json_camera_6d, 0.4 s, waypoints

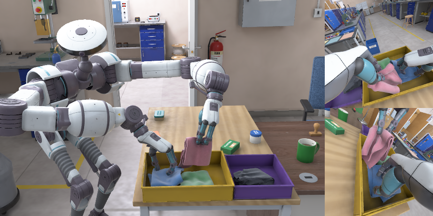R 5 249 1318, 11 94 32, 86 7 -50, 39, tips 22 29 153, 29 87 155, 5 88 155. L 155 129 1283, -26 90 34, -5 -37 93, 4, tips 26 -40 155, 29 -65 156, 6 -63 153. Base. Camera 757, -3 -93 -37
{"right": {"position": [0.005, 0.249, 1.318], "rotation": [0.497, -0.332, 0.802, 0.861, 0.072, -0.503], "gripper": 0.039, "thumb": [0.022, 0.029, 0.153], "index": [0.029, 0.087, 0.155], "middle": [0.005, 0.088, 0.155]}, "left": {"position": [0.155, 0.129, 1.283], "rotation": [-0.965, -0.223, -0.138, -0.049, -0.367, 0.929], "gripper": 0.004, "thumb": [0.026, -0.040, 0.155], "index": [0.029, -0.065, 0.156], "middle": [0.006, -0.063, 0.153]}, "base": [0.000, 0.000, 0.000]}

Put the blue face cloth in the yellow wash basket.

{"right": {"position": [0.005, 0.251, 1.319], "rotation": [0.498, -0.333, 0.800, 0.860, 0.071, -0.506], "gripper": 0.039, "thumb": [0.021, 0.029, 0.153], "index": [0.030, 0.087, 0.154], "middle": [0.005, 0.088, 0.155]}, "left": {"position": [0.155, 0.129, 1.283], "rotation": [-0.965, -0.223, -0.138, -0.047, -0.368, 0.929], "gripper": 0.000, "thumb": [0.025, -0.075, 0.141], "index": [0.029, -0.042, 0.146], "middle": [0.007, -0.057, 0.150]}, "base": [0.000, 0.000, 0.000]}
